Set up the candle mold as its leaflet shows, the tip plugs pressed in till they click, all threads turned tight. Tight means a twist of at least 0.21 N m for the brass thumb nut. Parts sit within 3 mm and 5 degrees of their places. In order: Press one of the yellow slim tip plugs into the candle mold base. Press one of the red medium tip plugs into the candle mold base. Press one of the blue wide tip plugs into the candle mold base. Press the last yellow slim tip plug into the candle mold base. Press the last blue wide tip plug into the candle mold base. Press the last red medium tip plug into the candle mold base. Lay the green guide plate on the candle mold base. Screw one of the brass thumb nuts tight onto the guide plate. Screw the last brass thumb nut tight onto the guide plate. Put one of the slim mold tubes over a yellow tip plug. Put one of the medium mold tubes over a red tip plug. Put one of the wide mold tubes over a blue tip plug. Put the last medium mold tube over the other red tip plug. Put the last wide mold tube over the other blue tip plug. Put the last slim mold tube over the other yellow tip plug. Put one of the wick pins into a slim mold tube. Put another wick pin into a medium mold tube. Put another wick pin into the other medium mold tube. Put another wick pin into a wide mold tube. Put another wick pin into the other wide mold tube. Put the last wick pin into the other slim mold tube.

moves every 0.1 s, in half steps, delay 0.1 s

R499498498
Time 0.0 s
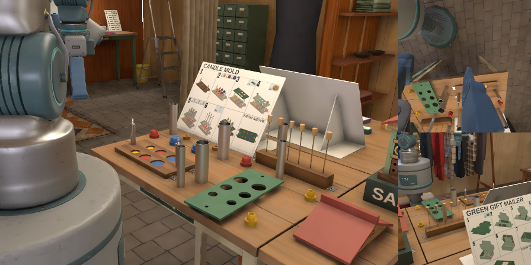C520 R423566494500600500467500594090e431437424

B501504500
B503514500
B506528500
B508541500
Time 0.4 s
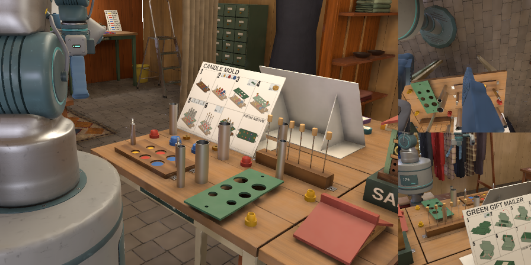C520 R422566500500600501467499594090e430438431

B510551501
B512557501
B512559501
B512557500
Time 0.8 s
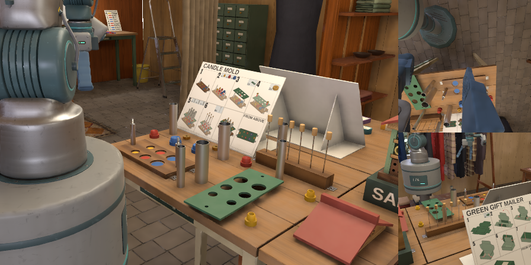C520 R419566524500600500467500594090e427438454

B511552500
B509543500
B506531501
B503517501
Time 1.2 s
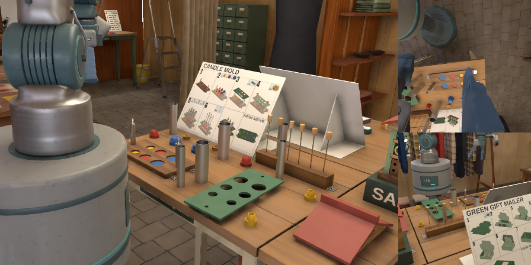C520 R417566544500600500467500594090e425437473

hold
hold
hold
hold
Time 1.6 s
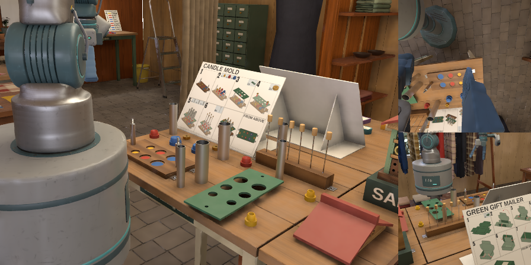C520 R416566544500600500467499594090e425437474

hold
hold
hold
R511502489500500500460
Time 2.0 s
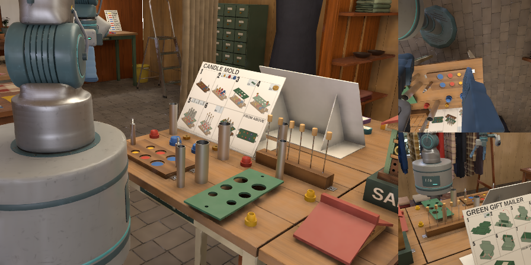C520 R416566544500600500467500594090e425437474

R522506480500500500460
R540510466500500500460
R553514456500498500460
R568520445500498500483
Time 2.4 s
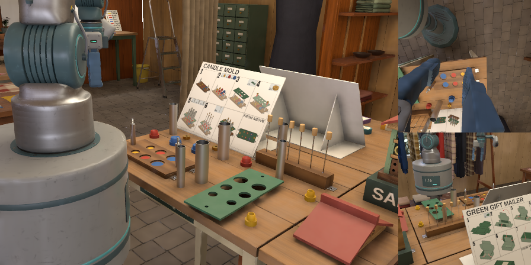C520 R424569538500600500466500594050e428436472

R577522440
R580524436
R581524436499498498500
R581524436
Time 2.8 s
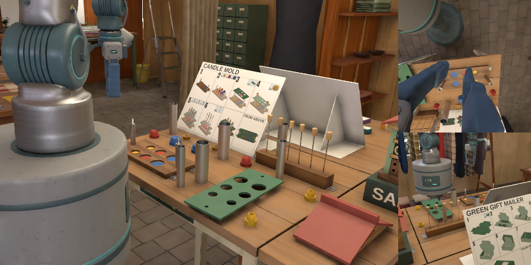C520 R442574526499600500465499594034e434435468

R581524436499498498500
R581524436
R581524436
R581524436499498498500
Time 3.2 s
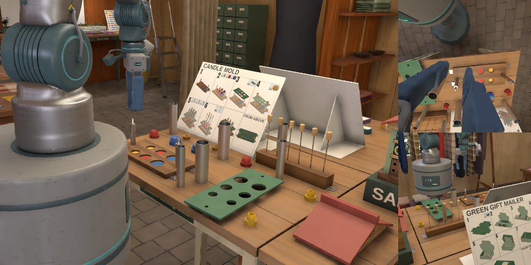C520 R460580513499600500464499593034e442435466

R581524436
R581524436498498496500
R581526436
R580526436
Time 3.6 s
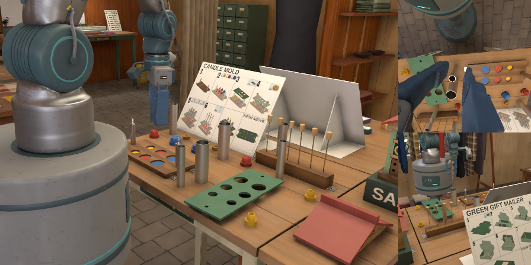C520 R478586499499600501463499593034e453437465

R581526436499498498500
R582528437
R582530437
R580530438498498496500
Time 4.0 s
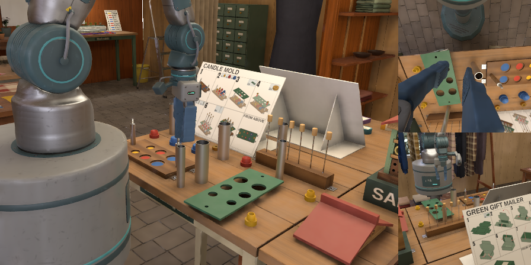C520 R495592486499600501462499593034e467441463

R580532438
R580534438499498498500
R580538438
R579542439
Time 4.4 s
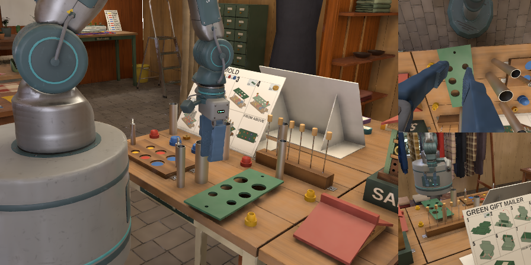C520 R513600473499600501461499592034e482447458

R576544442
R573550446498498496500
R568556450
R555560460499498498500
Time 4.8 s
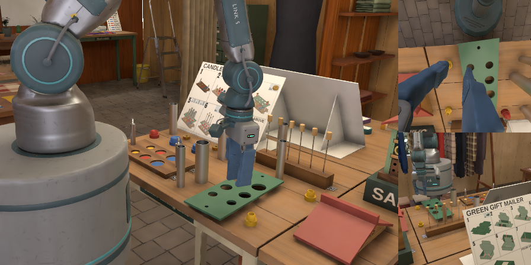C520 R528611462499600501460499592034e497457452

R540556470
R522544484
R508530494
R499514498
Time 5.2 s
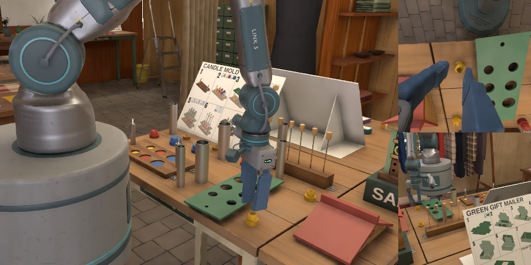C520 R534622458499600501460499591034e506466451

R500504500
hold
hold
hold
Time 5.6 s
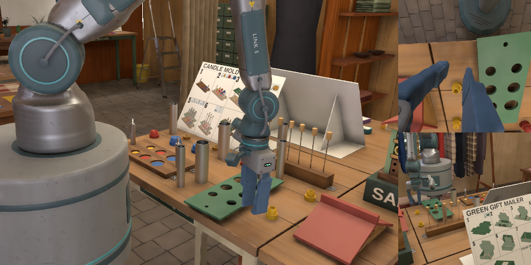C520 R534622458500600500460500591034e507467451

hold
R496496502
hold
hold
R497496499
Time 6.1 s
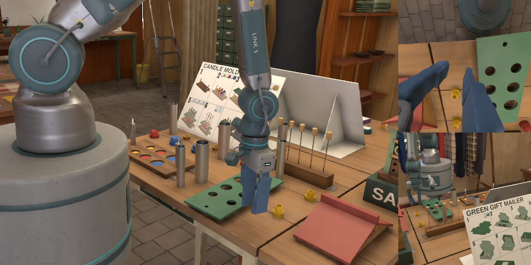C520 R534622458500600500460500591034e506467451

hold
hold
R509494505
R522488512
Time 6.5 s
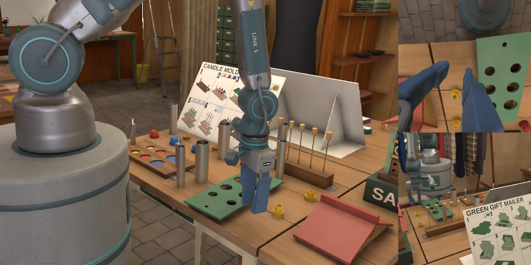C520 R535621458500600500460500591034e506466451

R538480523
R549474529
R558474534
R558482534
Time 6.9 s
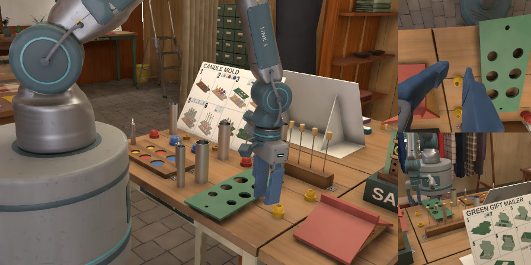C520 R545617464500600500460500591034e506466453

R548500528
R534518518
R517526510
R504524505
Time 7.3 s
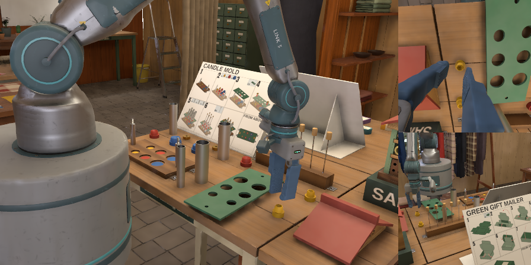C520 R553620469499600500460500592034e509472456

R500512500
R497502499
hold
hold
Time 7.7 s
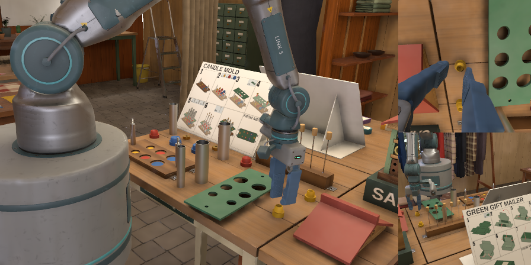C520 R553622469500600500460500591034e510473456

R498506501
R497516499
R497524499
R497526499
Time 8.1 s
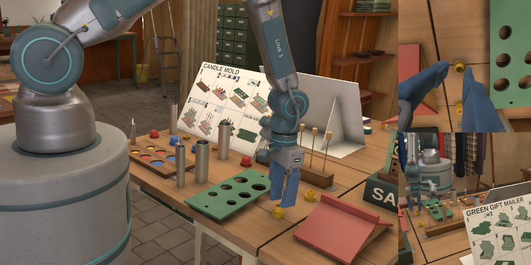C520 R553625469500600500460500591034e512476456

R497522499
R499516498
R499510498
R499504498
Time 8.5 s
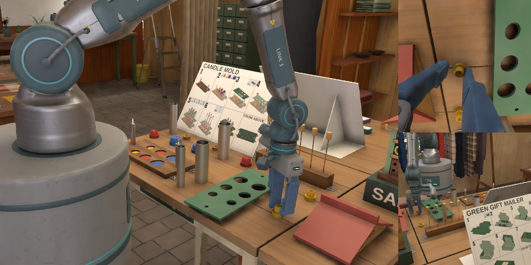C520 R553630468500600500460500591034e514479457

hold
R499498498
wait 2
R498498501498500501466
hold
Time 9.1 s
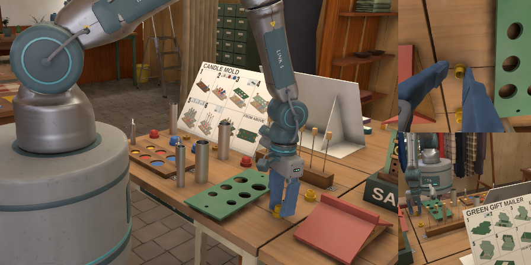C520 R554630468500600500460500591034e514479457

hold
hold
hold
hold
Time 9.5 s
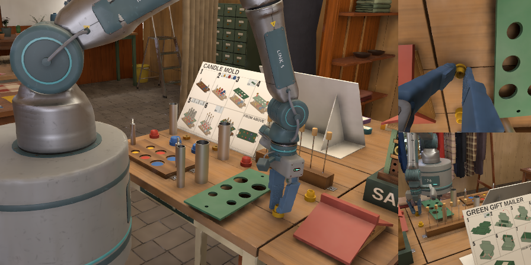C520 R554630468500600500460500591019e514479457

R497496499
R497484499
R498468501
R493448505
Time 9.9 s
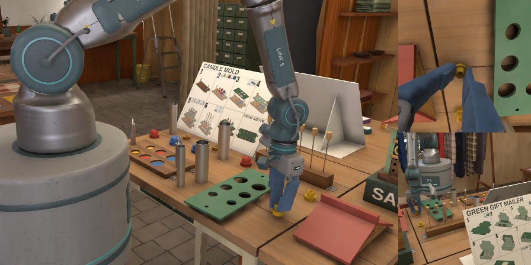C520 R553627468500600500460500591019e512477457

R487432510
R471422523
R456420536
R442428548
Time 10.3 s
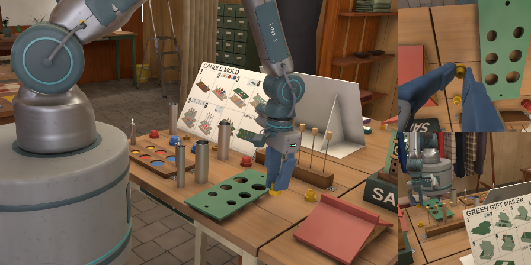C520 R546609474500600500460500591019e502464458

R432440556
R428452561
R425462564
R423470565
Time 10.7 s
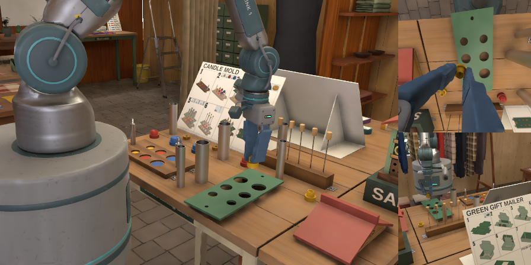C520 R533600486500600499460501592019e489454464

R421474565
R419480566
R420484568
R422488567
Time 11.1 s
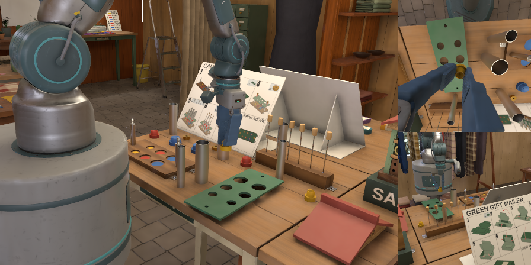C520 R516596500500600499460501592019e478449471

R419490566
R420492568
R420494568
R420496568
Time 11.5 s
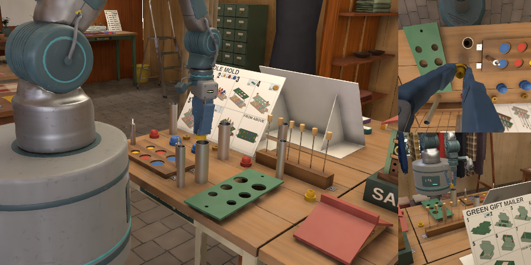C520 R499595515500600499460501591019e468448479

R419498566
R419502566
R420504568
R420508568
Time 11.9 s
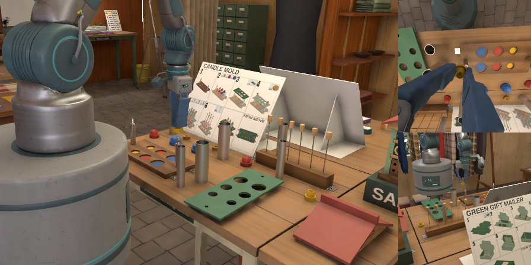C520 R481595530500600499460501591019e458449487

R420512568
R421518565
R421522565
R423532565
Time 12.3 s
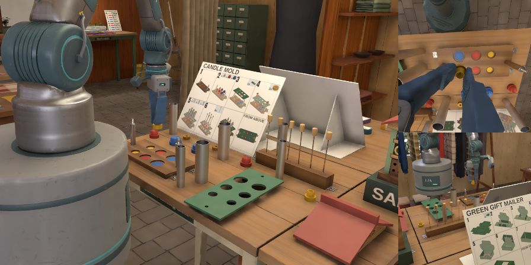C520 R462600546500600499460501591019e449453497

R429542562
R436556555
R444566547502500499500
R459570532
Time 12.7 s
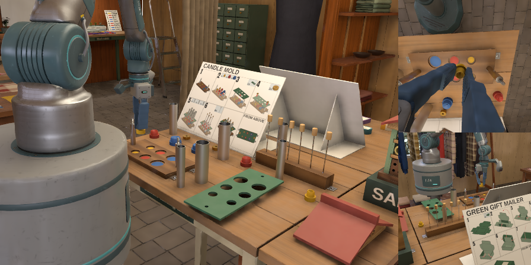C520 R450611556500600499460501591019e442464509

R475566519
R490550508
R496532502
R499514498
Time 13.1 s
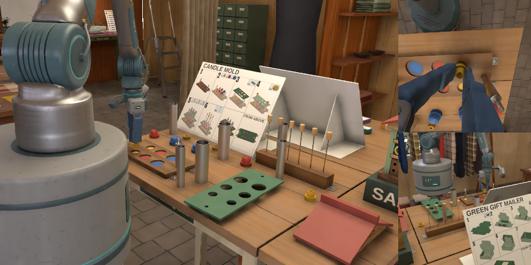C520 R447622559500600500460500591019e441472516

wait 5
R498498496
hold
hold
hold
R500504496
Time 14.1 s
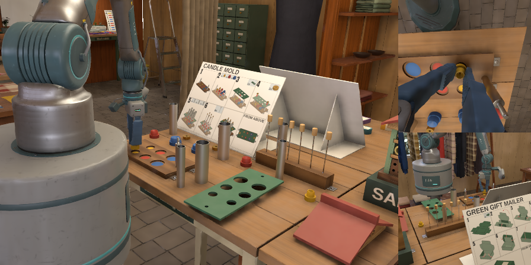C520 R447623559500600500460500591019e441473517

R500510496
R499510498
R499508498
R499506498
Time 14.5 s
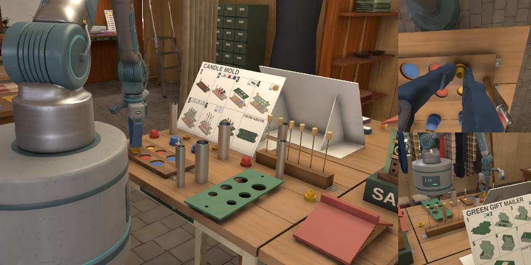C520 R447626559500600500460500591019e442475518

R499506498
R499508498
R498510496
R498510496
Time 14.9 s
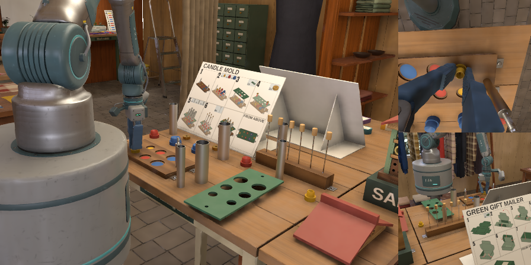C520 R447627559500600500460500591019e442476519

R498514496
hold
R500510496
R500502496
